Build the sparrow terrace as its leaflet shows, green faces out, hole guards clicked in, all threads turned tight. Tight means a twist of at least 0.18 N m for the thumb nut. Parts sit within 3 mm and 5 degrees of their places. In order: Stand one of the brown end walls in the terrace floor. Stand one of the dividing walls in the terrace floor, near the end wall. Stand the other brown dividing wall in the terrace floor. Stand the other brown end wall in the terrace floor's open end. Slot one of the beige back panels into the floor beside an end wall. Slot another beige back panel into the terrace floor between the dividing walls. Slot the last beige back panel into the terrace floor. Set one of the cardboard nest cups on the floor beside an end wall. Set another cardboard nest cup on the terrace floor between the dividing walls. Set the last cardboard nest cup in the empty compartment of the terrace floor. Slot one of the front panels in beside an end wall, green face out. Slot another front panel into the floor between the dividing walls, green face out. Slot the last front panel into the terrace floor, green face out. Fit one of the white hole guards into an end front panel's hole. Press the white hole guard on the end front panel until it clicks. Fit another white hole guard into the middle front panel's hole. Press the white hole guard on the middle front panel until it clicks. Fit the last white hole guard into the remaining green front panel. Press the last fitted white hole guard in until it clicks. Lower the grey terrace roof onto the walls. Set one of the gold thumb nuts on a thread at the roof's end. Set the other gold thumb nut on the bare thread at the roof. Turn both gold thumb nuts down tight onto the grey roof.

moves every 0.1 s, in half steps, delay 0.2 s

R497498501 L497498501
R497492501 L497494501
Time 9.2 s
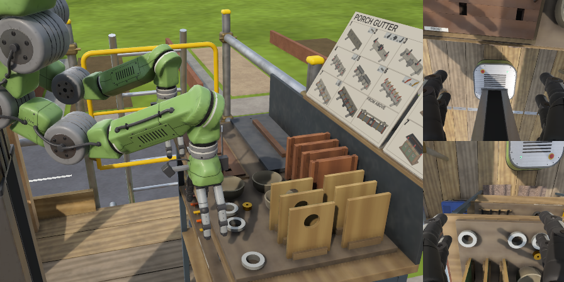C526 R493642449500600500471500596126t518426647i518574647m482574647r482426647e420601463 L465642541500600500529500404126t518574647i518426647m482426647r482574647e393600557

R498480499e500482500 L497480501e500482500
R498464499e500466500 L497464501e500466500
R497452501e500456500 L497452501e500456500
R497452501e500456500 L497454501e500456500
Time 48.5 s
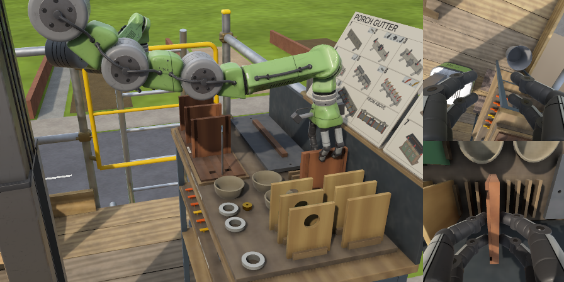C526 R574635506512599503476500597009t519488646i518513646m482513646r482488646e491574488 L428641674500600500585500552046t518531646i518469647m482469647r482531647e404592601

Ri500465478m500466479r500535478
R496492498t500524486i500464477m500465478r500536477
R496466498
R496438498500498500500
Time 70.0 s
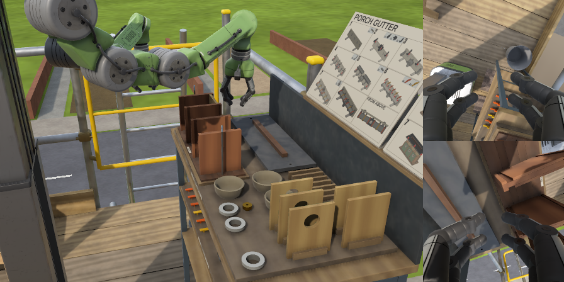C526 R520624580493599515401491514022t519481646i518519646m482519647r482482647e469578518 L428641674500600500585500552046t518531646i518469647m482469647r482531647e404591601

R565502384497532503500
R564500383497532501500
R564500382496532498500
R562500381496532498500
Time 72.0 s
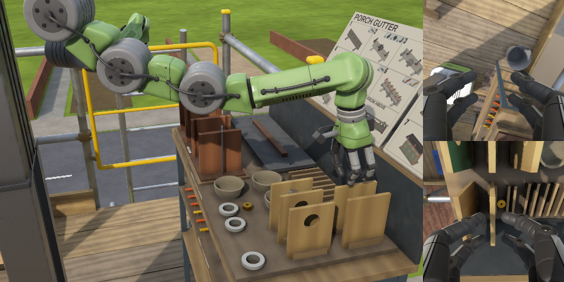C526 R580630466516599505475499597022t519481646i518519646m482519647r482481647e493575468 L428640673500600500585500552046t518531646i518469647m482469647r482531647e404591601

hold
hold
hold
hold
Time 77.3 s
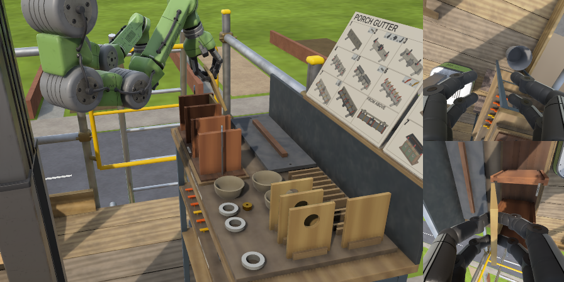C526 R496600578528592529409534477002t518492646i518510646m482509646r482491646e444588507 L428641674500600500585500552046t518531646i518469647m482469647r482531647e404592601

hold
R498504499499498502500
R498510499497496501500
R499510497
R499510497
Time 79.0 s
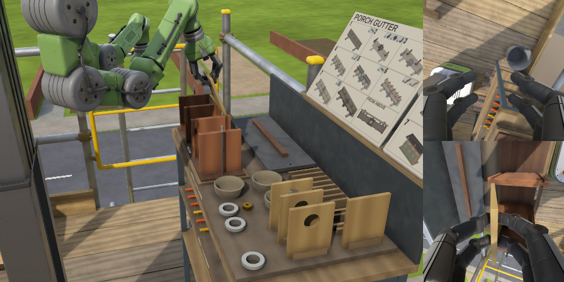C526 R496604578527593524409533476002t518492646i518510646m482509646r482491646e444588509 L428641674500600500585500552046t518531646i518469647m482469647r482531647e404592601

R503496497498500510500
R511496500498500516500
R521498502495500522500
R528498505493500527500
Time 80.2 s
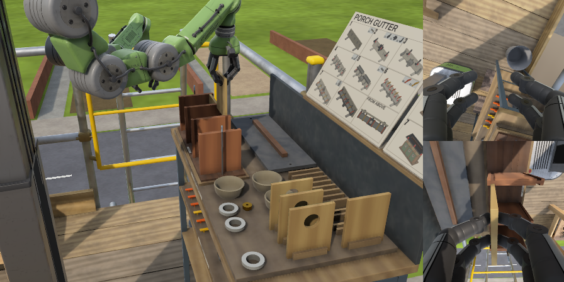C526 R506605581494599516403498474002t518492645i518510646m482509646r482491645e462573518 L428641674500600500585500552046t518531646i518469647m482469647r482531647e404592601

hold
hold
R501498498
R502498496t501534475i500451456m500451455r500547460
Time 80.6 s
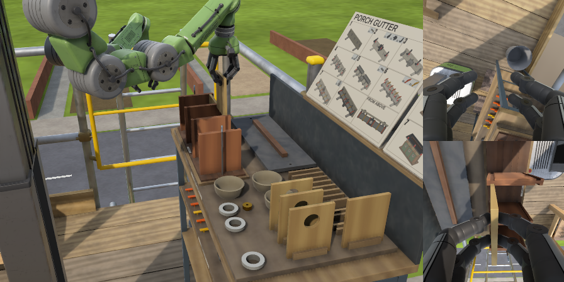C526 R506605581495599516403499474002t518492645i518510646m482509646r482491645e461573518 L427641674500600500585500552046t518531646i518469647m482469647r482531647e404592601

hold
hold
hold
R499522497
R499548497
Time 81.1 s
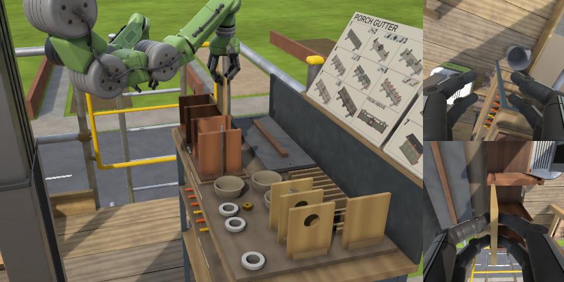C526 R507605581494599516403499474002t519492645i518510646m482509646r482491645e462573518 L428641674500600500585500552046t518531646i518469647m482469647r482531647e404592601

R497562497
R499564497
R499566497
R499564497
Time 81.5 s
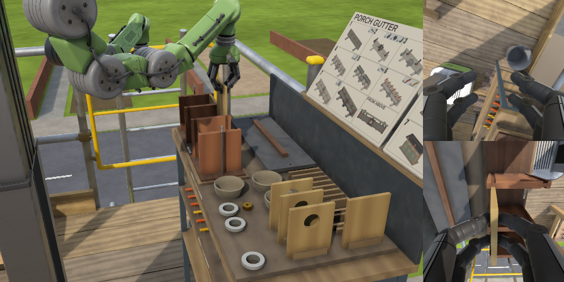C526 R507615581494599516403499474002t519492645i518510646m482509646r482491645e461580517 L428641674500600500585500552046t518531646i518469647m482469647r482531647e404592601

R497560497
R498554495
R500542496
R499528497
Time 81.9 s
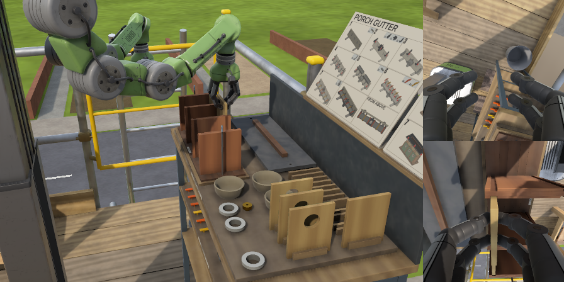C526 R507628581494599516403499474002t519492645i518510646m482509646r482491645e460585515 L428641674500600500585500552046t518531646i518469647m482469647r482531647e404592601

R499518497
R499514497
R499508497
hold
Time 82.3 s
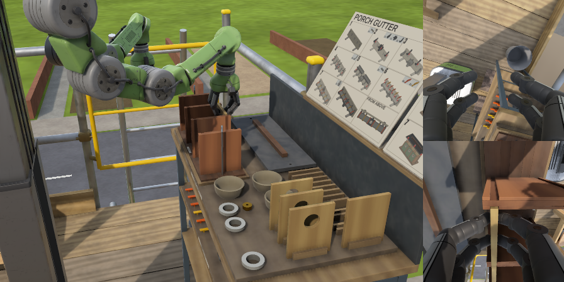C526 R507635581494599516403499474002t519492645i518510646m482509646r482491645e459589515 L428641674500600500585500552046t518531646i518469647m482469647r482531647e404592601

hold
R499498497t500519490i500470482m500470482r500528484
Rt500501500i500499500m500499500r500501500
R499496497t500499500i500501500m500501500r500499500
R499492497t500499500i500501500m500501500r500499500
R500466496500504500500t500499499i500501499m500501499r500499499
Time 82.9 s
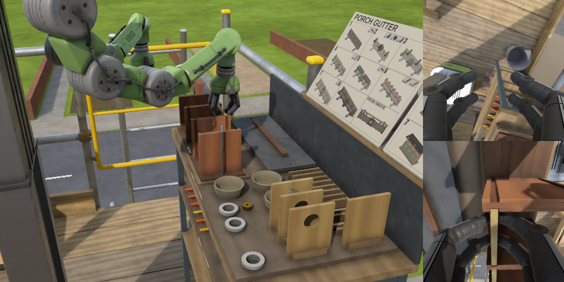C526 R507636581495599516403499474005t519491646i518511647m482511647r482490646e459589514 L428641674500600500585500552046t518531646i518469647m482469647r482531647e404592601

R505440489502508501500t500498499i500501499m500501499r500499499
R523440466501520503500t500492500i500507500m500507500r500493500
R543458438500532506500i500507500m500507500
R560476412500538506500i500505500m500506500
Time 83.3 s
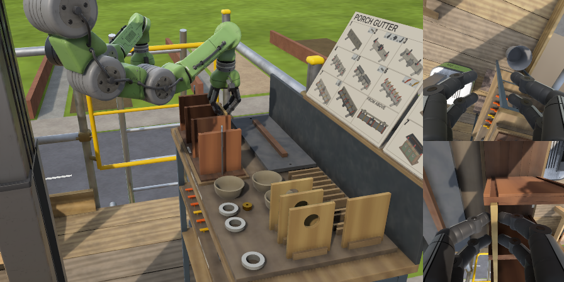C526 R507629580495598517403499477008t519489646i518513646m482513647r482489646e459587514 L428641674500600500585500552046t518531646i518469647m482469647r482531647e404592601

R571490397500538506500m500502500
R576498391498536506500t499499500
R574500390498536504500r500499500
R569500390498536504500
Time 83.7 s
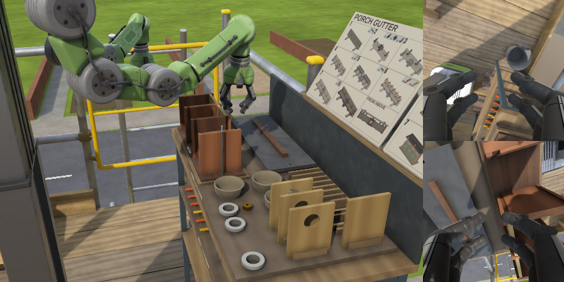C526 R521623561495598519400494506022t519481646i518519646m482519647r482482646e466586505 L428641674500600500585500552046t518531646i518469647m482469647r482531647e404592601

R568500388497536503500
R569500386497536501500
R569502386497534501500
R566500387497534501500
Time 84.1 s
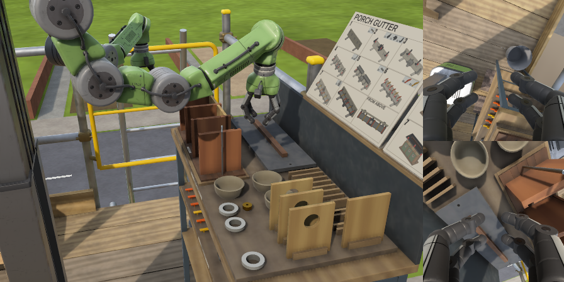C526 R535624541497598518405492529022t518481646i518519646m482519647r482481646e470586497 L428641674500600500585500552046t518531646i518469647m482469647r482531647e404592601

R565500386496536500500
R565498384496536498500
R563498385497536497500
R559498384497536497500
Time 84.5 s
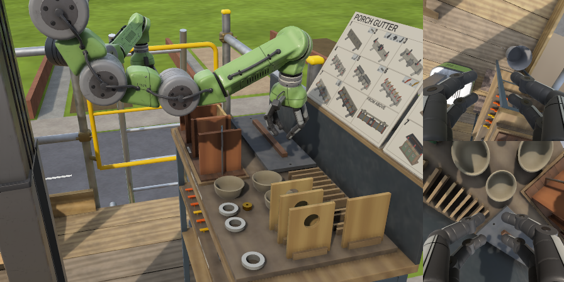C526 R550624517500599517415491553022t518481646i518519646m482519647r482481646e478584488 L428641674500600500585500552046t518531646i518469647m482469647r482531647e404592601

R557496383495536496500
R557496383495534496500
R557496383495536496500
R555498382496538494500
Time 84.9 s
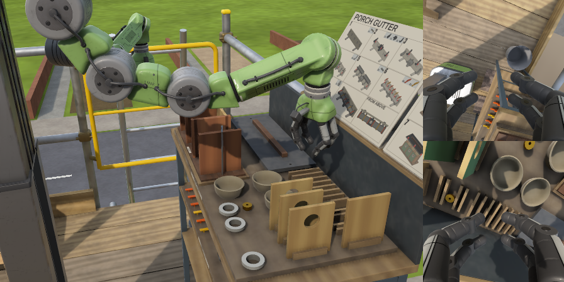C526 R564624492506599514432493573022t518481646i518519646m482519647r482481646e485580478 L428641674500600500585500552046t518531646i518469647m482469647r482531647e404592601

R553500383497538492500
R548506390497538492500
R542514405497538492500
R525532439496530494500
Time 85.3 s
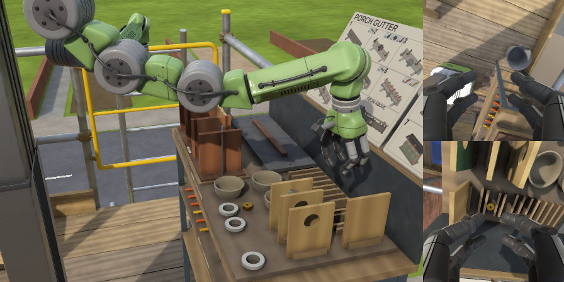C526 R576624467512599510454497589022t518481646i518519646m482519647r482481646e493573468 L428641674500600500585500552046t518531646i518469647m482469647r482531647e404592601

R512542470497520497500
R503530493499510497500
hold
R497500503
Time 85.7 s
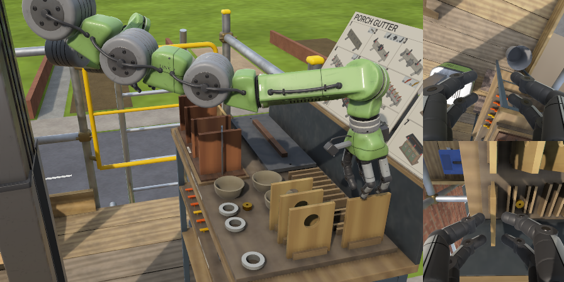C526 R583631452516599505476499597022t518481646i518519646m482519647r482481646e497568462 L428640673500600500585500552046t518531646i518469647m482469647r482531647e404592601

hold
hold
hold
R496498500
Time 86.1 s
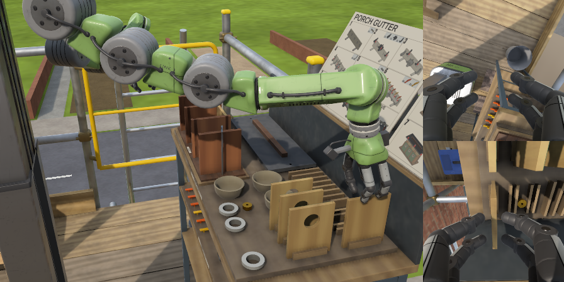C526 R584632452517598504476500597022t518481646i518519646m482519647r482481646e496569462 L428641674500600500585500552046t518531646i518469647m482469647r482531647e404592601

R495498502
hold
hold
hold
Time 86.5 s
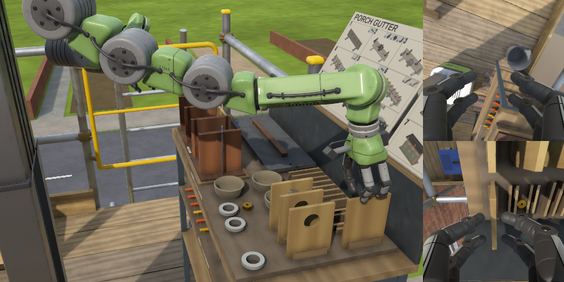C526 R583632453517598504476500597022t518481646i518519646m482519647r482481646e496570462 L428640673500600500585500552046t518531646i518469647m482469647r482531647e404592601

R496514498
R496528498t500502500i500498500m500497500r500502500
R496534500t500504500i500496500m500495500r500504500
R498528499i500496500m500495500
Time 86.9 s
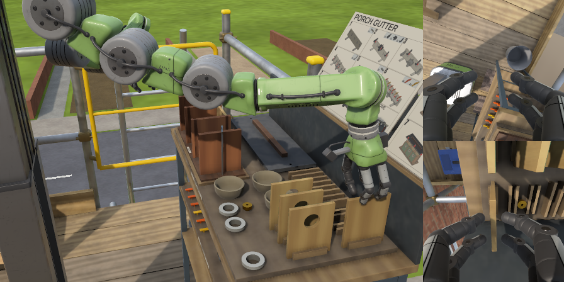C526 R583634453517598504476500597022t518481646i518519646m482519647r482481646e496570462 L428641673500600500585500552046t518531646i518469647m482469647r482531647e404592601

R498516499t500504500i500496500m500495500r500504500
R498502499t500504500i500496500m500495500r500504500
Rt500504500i500496500m500495500r500504500
R496498500t500504500i500496500m500495500r500504500
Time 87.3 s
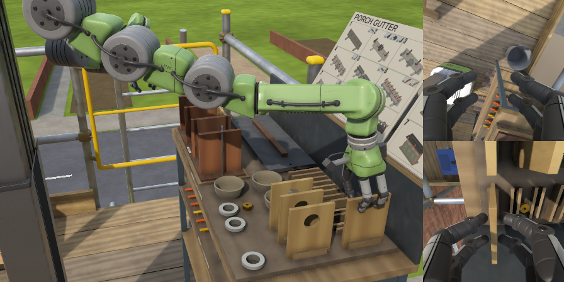C526 R584639453517598504476500597012t518486646i518514646m482513647r482486646e496570462 L428640673500600500585500552046t518531646i518469647m482469647r482531647e404592601

Rt500504500i500495500m500494500r500504500
Rt500499500m500499499r500499500
Rt500507497i500490496m500488495r500510496
Rt500522488i500470482m500468480r500532482
Rt500535476i500456464m500454462r500547463
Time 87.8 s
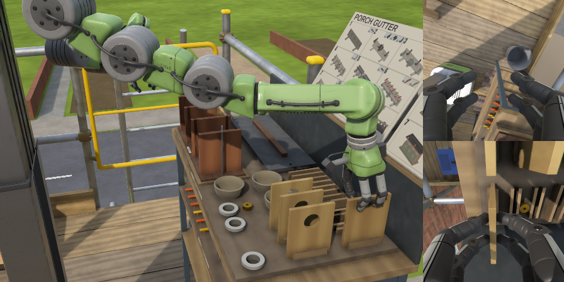C526 R583639453517598504476500597007t518488647i518511647m482510647r482487647e496570462 L428641673500600500585500552046t518531646i518469647m482469647r482531647e404592601

R496492498t500537473i500453458m500451455r500549457
R496466498
R496438500500498500500r500548458
R494422508498490499500m500451456
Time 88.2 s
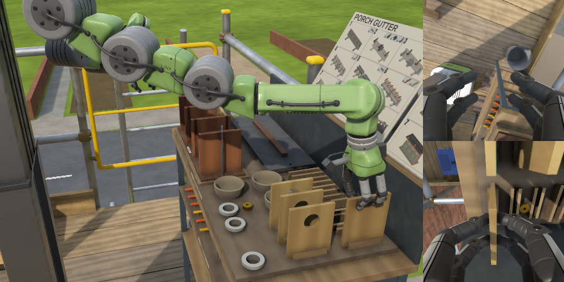C526 R583638453517598504476500597002t518491645i518509645m482508646r482491645e496570462 L428640673500600500585500552046t518531646i518469647m482469647r482531647e404592601

R486424522494478498500
R475436555493464495500
R463452589493454495500
R453462608492452494500
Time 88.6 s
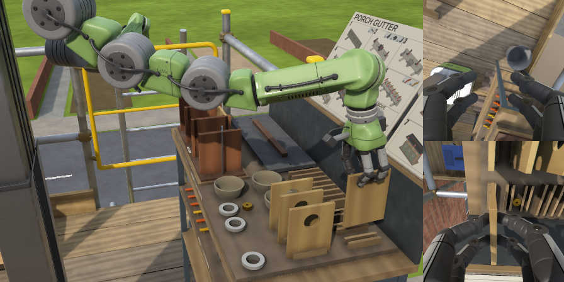C526 R581622458519598504462504592002t518491645i518509645m482508646r482491645e493572465 L428640673500600500585500552046t518531646i518469647m482469647r482531647e404592601

R446466614492452494500
R438470613493452495500
R431474608494454493500
R426476601494456493500
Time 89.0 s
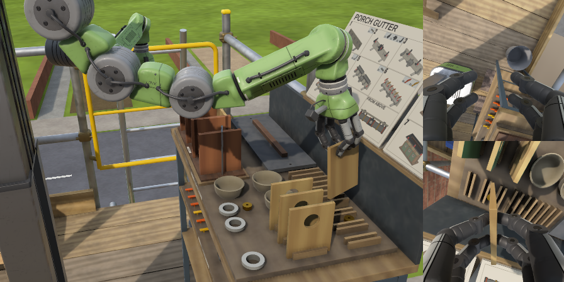C526 R572615478522598505436510576002t518491645i518509645m482508646r482491645e487579473 L428641674500600500585500552046t518531646i518469647m482469647r482531647e404592601

R418476598496456494500
R413476594496458494500
R412478591496458494500
R410476591497458492500
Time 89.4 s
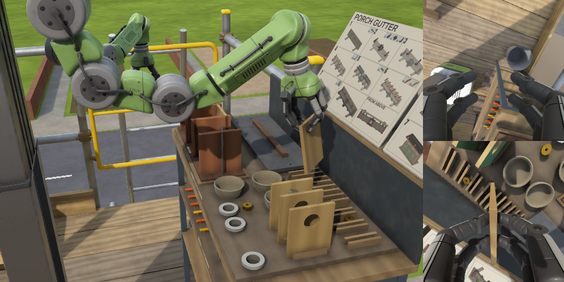C526 R556610500525596508416518552002t518491645i518509645m482508646r482491645e475586482 L428641674500600500585500552046t518531646i518469647m482469647r482531647e404592601

R409476590499458493500
R406476586499460493500
R406476585499460493500
R406476585499458491500
